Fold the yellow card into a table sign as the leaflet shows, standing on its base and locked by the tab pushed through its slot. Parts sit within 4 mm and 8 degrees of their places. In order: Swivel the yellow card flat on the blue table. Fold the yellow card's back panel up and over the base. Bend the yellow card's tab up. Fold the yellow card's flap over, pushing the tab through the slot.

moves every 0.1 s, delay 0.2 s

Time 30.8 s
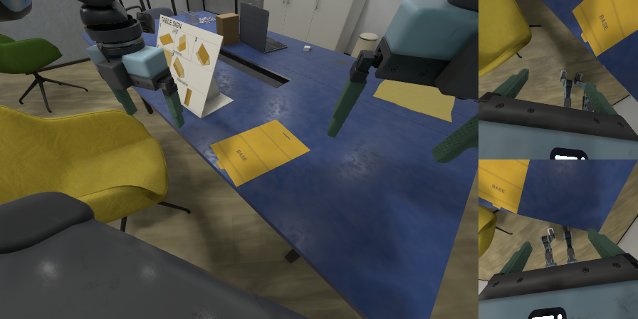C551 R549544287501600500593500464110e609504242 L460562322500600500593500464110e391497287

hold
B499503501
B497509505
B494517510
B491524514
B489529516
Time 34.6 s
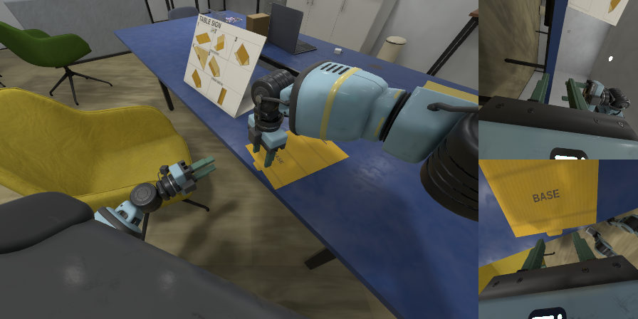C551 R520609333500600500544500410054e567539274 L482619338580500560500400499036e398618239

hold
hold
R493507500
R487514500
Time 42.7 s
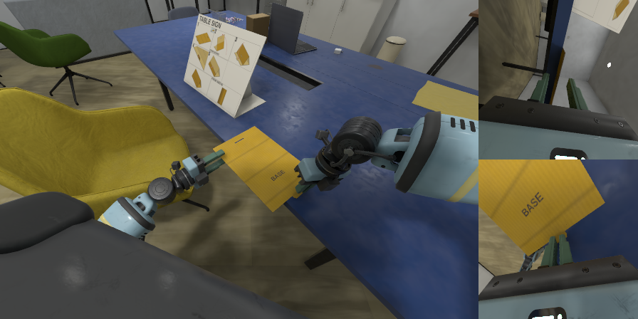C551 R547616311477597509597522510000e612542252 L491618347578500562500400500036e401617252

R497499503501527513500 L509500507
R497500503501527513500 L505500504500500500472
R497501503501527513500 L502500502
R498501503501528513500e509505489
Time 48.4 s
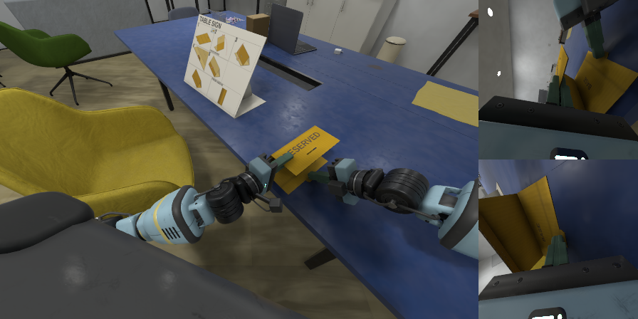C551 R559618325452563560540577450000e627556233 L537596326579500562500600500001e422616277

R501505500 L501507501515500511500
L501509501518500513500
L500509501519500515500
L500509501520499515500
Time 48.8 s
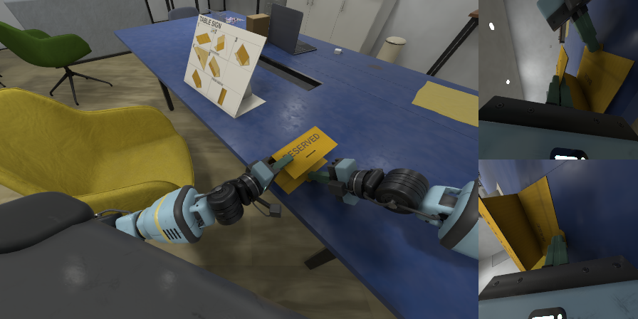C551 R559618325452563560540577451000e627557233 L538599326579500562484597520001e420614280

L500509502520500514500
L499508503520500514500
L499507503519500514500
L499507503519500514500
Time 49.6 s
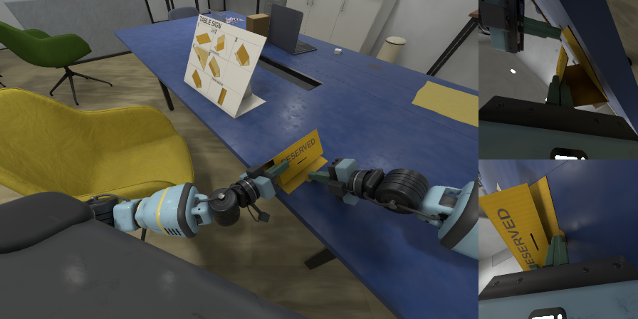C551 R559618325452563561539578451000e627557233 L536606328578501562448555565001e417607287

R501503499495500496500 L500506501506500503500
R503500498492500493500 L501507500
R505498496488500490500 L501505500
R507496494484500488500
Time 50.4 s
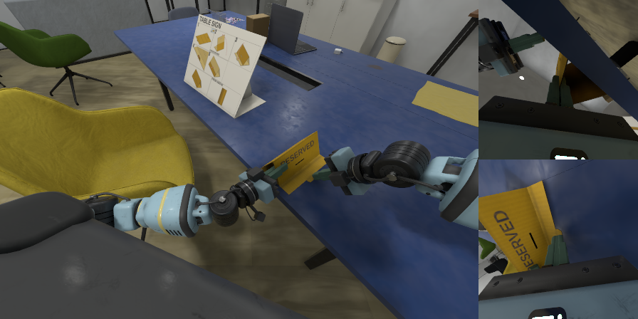C551 R563616322470588537555548432000e622545242 L536608328579499562445546570001e417607287

R509499495486500489500e485484516
R508500496489500491500
R505500498
hold
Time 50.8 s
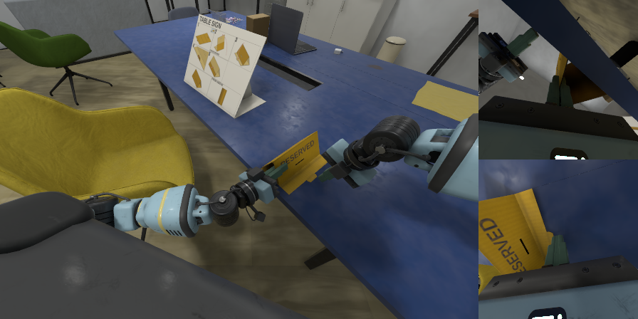C551 R566615319485597518561523424000e616539249 L536608328579499562445546570001e417608287

R501500500500500500500
hold
R500501501
R500504501 L499502499503500497500
R500507502 L498501499505500494500e499510488
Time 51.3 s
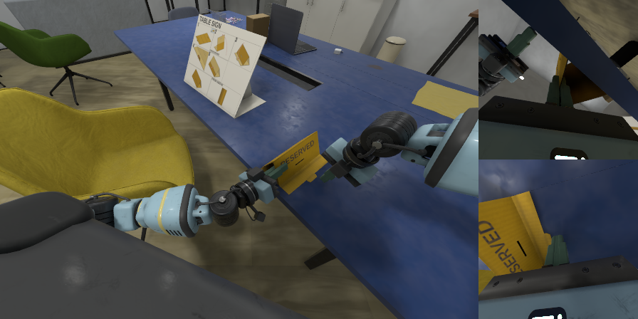C551 R567615319487598517561521424000e616539249 L536608328579499562445546570001e417608287

R498507503 L497500498505500494500
R497506503 L497500499504499495500
R496504505 L498501499503500497500
R496502506 L499502500501500499500
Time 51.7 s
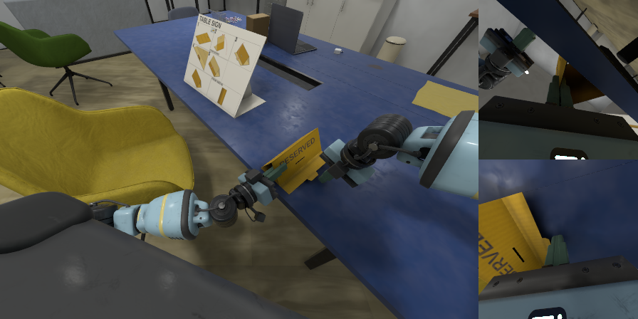C551 R566618320486598517561521424000e615540250 L535607327578488561449545573001e417611282

R497500504 L501503501499500501500
R498500502 L502504501497500504500
R498500503 L502505502496500505500
R497500504500501500500 L502506501496500505500
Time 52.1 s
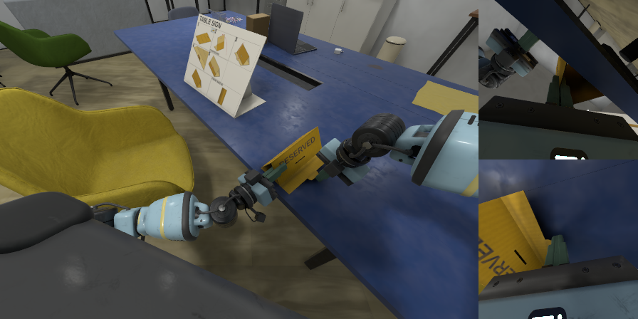C551 R565618322487598517561521424000e613541252 L535607327578490561449545573001e417610283

R496500504 L502506501496500505500
R496500505500500500500 L502506500497501504500
R494500506498499498500 L501506499498501503500
R494500507496500497500 L501505499
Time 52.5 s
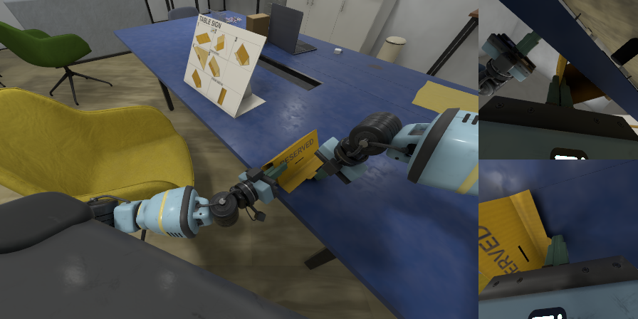C551 R564618323487598516561521423000e612541253 L536608328578498563445546570001e417608287

R494500507495500496500
R494501507494500496500
R495502506495500496500
R496503505497500497500
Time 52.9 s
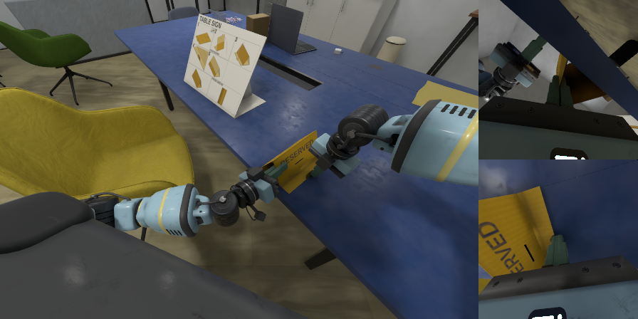C551 R561618326493599508562510422000e605541259 L536608328578500563444546569001e417607287

R498505503
R500505501499500500500
R500505500
hold
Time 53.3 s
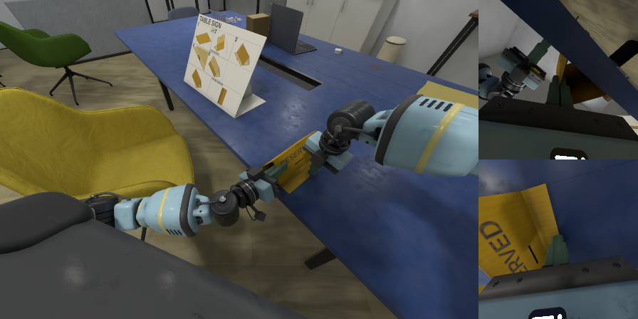C551 R561619327495600506562507422000e601542261 L536608329578500563444546569001e417607288

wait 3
R500502500
R500498501
R499492503
R497487504500499500500
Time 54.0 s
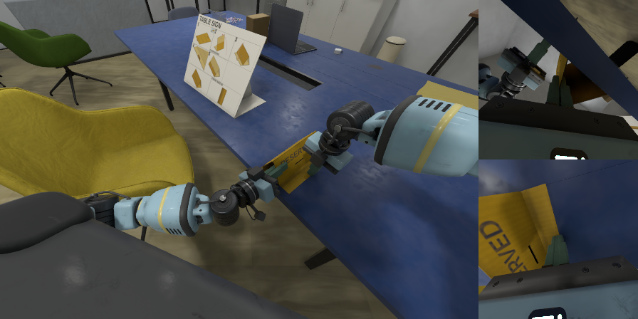C551 R561619327495600505562507422000e601541261 L536608328578500563444546569001e417607288

R497486503
R499491502
hold
hold
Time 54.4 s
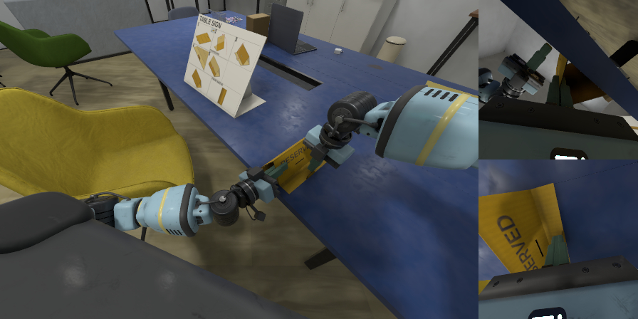C551 R560614328495600505563507422000e601539261 L536608328578499562445546570001e417607287

hold
hold
hold
R500501500501500501532
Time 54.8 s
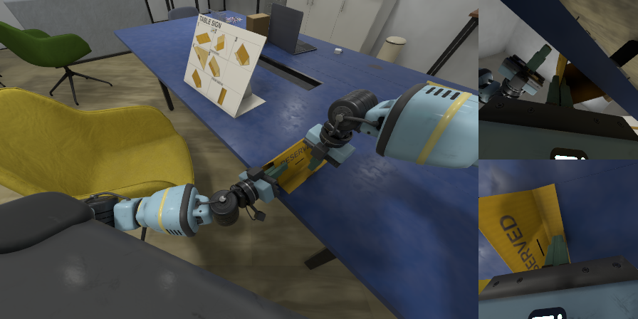C551 R560614328495600505563507422000e601539261 L536608328578499562445546570001e417607287

R502500496506501505500
R505500492512501509500
R505500490514501511500
R502500492514501512500e531502472 L500504499500500500500
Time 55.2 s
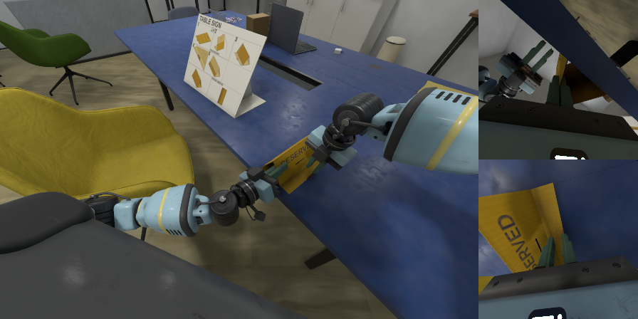C551 R561614327489598515561518423029e608539256 L536608328578499562445546570001e417607287

R500501495514500512500e525506476 L499503498501500498500
R500503498514500512500 L499502498503500497500
R500504500514500512500 L498501497504500495500
R499502502515500511500 L498501497504500495500
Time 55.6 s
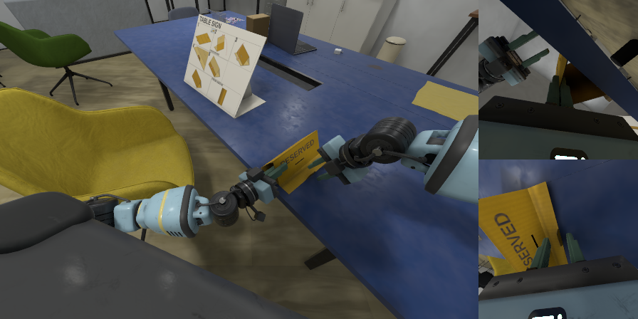C551 R561615324472589535555545430032e619543245 L536607328578496562446545571001e417609286

R498501503514500511500 L499500497503500495500
R496500504512500510500 L499500497503500496500
R496499506509500507500 L500501497
R495499507505500504500 L500502498500500499500
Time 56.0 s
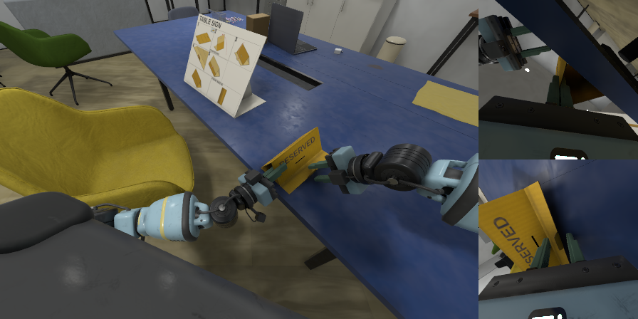C551 R560615325459575552546566441032e625549237 L535606327578486562450545574001e417612281

R496498506502500502500 L501503500498500501500
R497498504 L502504501496500504500
R498497503 L502505501496500505500
R497494504 L502506501496501505500
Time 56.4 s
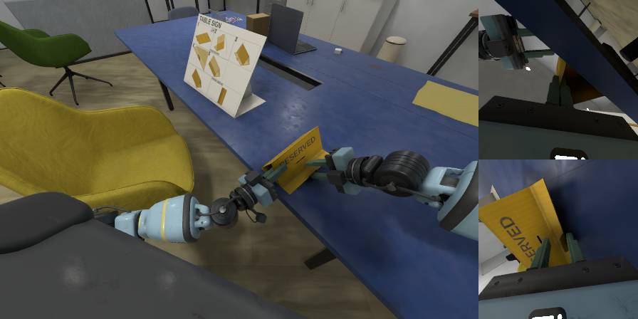C551 R558614328456571555544571444032e625551237 L536607327578489562449546572001e417612281

R496493505501500501500 L502506501495501505500
R495492506502500502500 L502507500495501505500
R494493507504500503500 L502506499497501504500
R494495507505500504496
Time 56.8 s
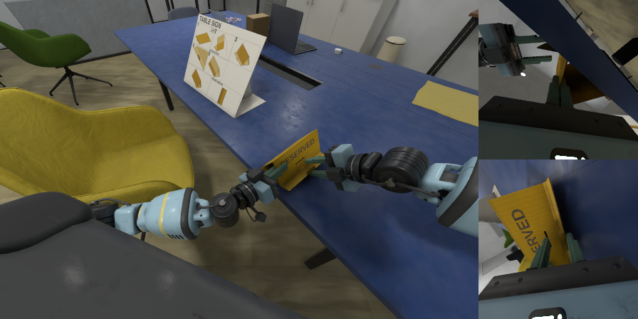C551 R557612329456570556543572445033e624551238 L536608328578497563445546570001e417609285

R494498506507500506500
R495499506509500507495
R496502505508500506500
R497502504506500505500
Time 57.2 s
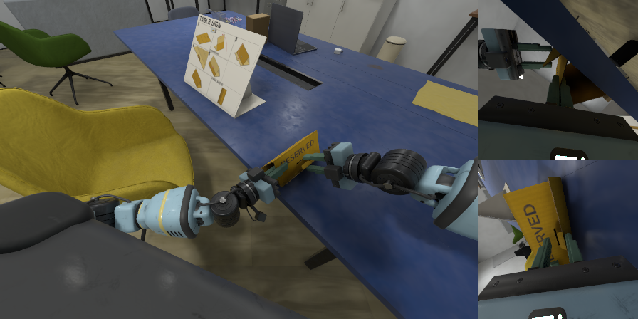C551 R555611332450559564537581454024e625555237 L536608328578499563445546569001e417608286

hold
hold
R500501501
hold
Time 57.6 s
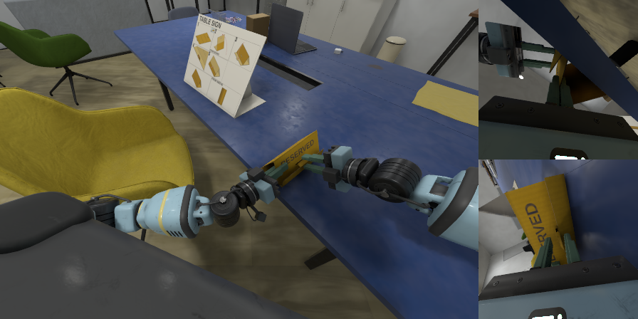C551 R554611333448555566534584457024e625557236 L536608328578499563445546569001e418608286

hold
R499501502501500501500
R498501503502500502500
R498501503
R498501503502500501500
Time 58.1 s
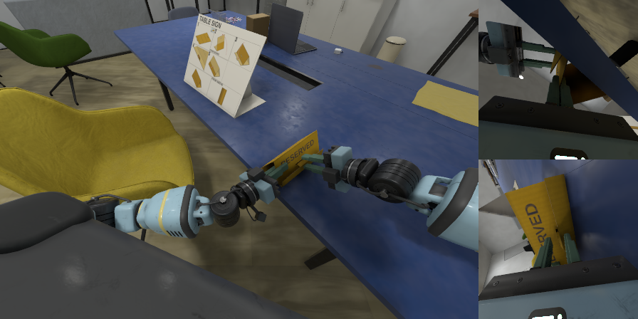C551 R554611333447553566533585458024e625558236 L536608328578499563445546569001e418608286

R498501503502500502500 L501505497499501499500
R498502503502500502500 L502505496498501499500
R498503503 L502505496497501499500
R498503503 L503505496497501498500
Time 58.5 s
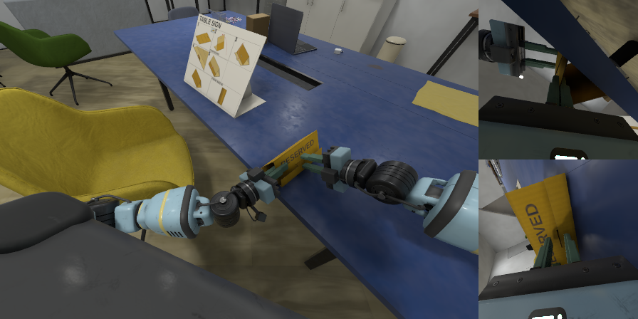C551 R553612334446550568531587461024e624560236 L537608328578499563445547569001e418609286

R498503503 L502505496
R498503503 L502505496
hold
L502505496499502499500
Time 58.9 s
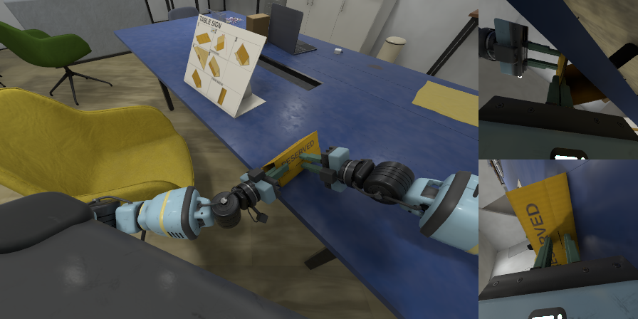C551 R553612335446550568531587461024e624560237 L537608328577500563445549567001e418609286

hold
hold
R502499498 L501502498500501499525
R505495493 L501501500500500500500
R511487487e511488486 L501500501
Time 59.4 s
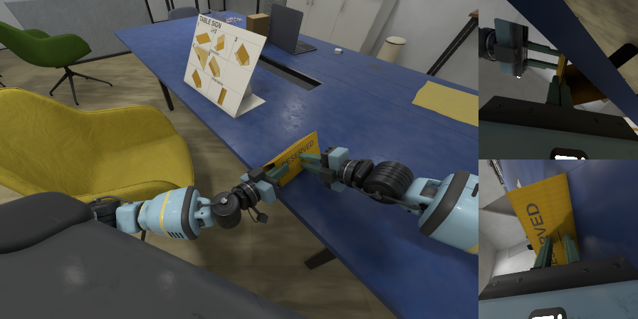C551 R553612334446550568531587461024e624560236 L537608327577500564445549567001e418609286

R515480482e515483480 L499498500
R516477480e515480479 L493499494
R514476481 L486500488
R513473483 L477499482
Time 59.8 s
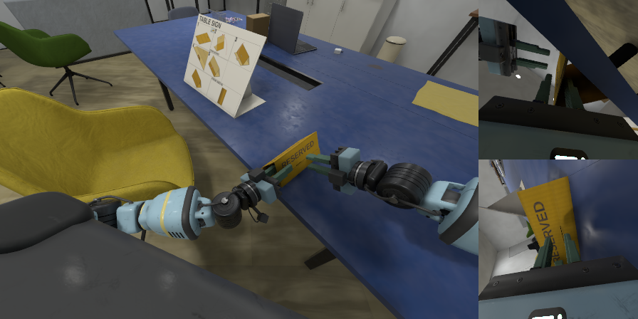C551 R558606328446550568531587461024e629554229 L537608327577500564444549567026e417609285

R511473485 L469498477
R509478489 L467497475
R506484492 L468496476
R503492496 L474495480
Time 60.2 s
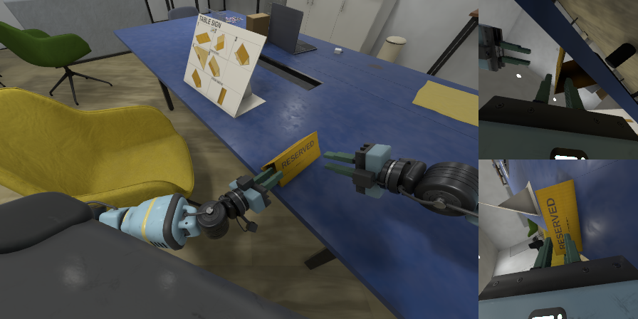C551 R563594321446550568531587461024e634547220 L526607318577500563445549567026e405608279

L482495486
L491497493
hold
hold
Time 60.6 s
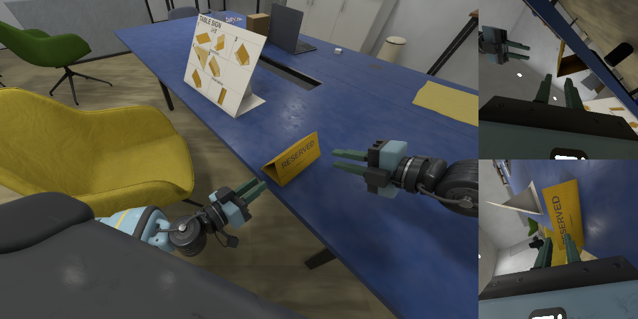C551 R565591320446550568531587461024e634546219 L516605311577500563445549567026e396605275

R500500500
hold
hold
hold
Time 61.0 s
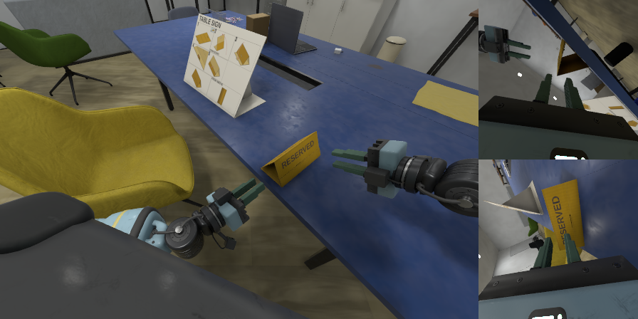C551 R565591320446550568531587461024e634546219 L515605311577500563445549567026e396605275

hold
hold
hold
hold
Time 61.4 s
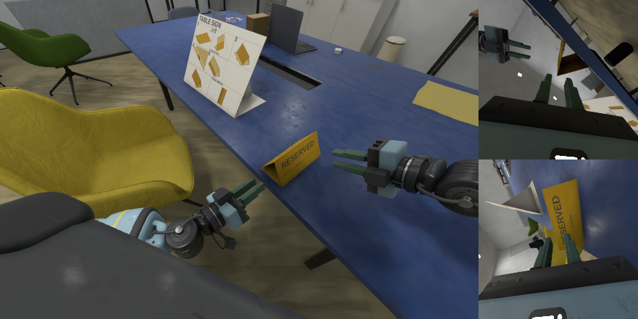C551 R565591320446550568531587461024e634546219 L515605311577500563445549567026e396605275

done
